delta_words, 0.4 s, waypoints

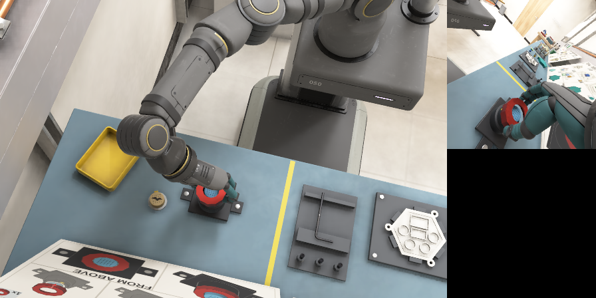R -1 862 312, 0 100 0, 96 0 -28, 49, tips 13 7 105, 18 68 106, 3 68 105. Base. Camera 929, 2 91 42, 100 -2 0

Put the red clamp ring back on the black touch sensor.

R right 1 down 9 away 1 close 15t502531494i499481496m500489497 B500500500
